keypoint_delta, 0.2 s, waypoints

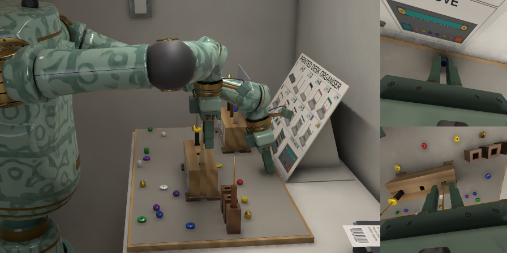R 40 455 1155, 1 100 0, 8 0 -100, 24. L 211 582 1277, 25 97 2, 8 0 -100, 13. Camera 1412, 0 34 94, 100 1 0

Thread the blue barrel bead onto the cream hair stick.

R522479479502499499502499499 L498491498498499512500499488
